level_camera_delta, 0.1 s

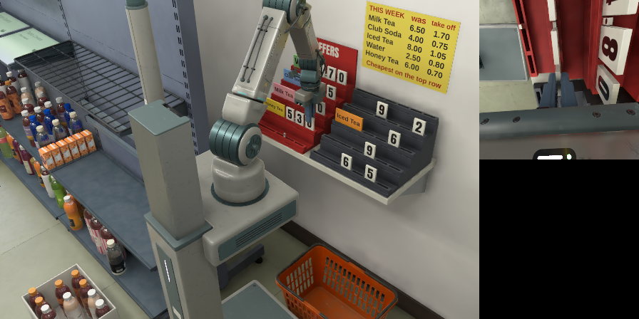R 186 908 1485, 0 100 0, 74 0 67, 5. Base. Camera 1016, -4 58 81, 100 7 0

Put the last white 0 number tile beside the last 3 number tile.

R500500500500500500520 B500500500
